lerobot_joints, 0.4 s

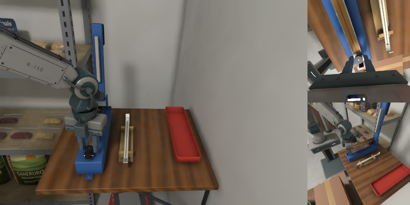R joints -9 26 19 102 -10 53 -43, 513 203 90, 0 0 -100, 97 -25 0, 32. Torso joints 469. Base. Camera 636 -307 575, 12 84 -53, 99 -10 7
{"j1.pos": -9.5, "j2.pos": 26.4, "j3.pos": 19.0, "j4.pos": 102.1, "j5.pos": -10.4, "j6.pos": 53.5, "j7.pos": -42.5, "grip.pos": 29, "t1.pos": 468.9, "forward.pos": 0.0, "left.pos": 0.0, "turn_left.pos": 0.0}

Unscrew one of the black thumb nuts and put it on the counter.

{"j1.pos": -14.7, "j2.pos": 25.8, "j3.pos": 11.9, "j4.pos": 102.1, "j5.pos": -6.3, "j6.pos": 53.0, "j7.pos": -13.4, "grip.pos": 29, "t1.pos": 468.9, "forward.pos": -0.2, "left.pos": 0.0, "turn_left.pos": 0.0}
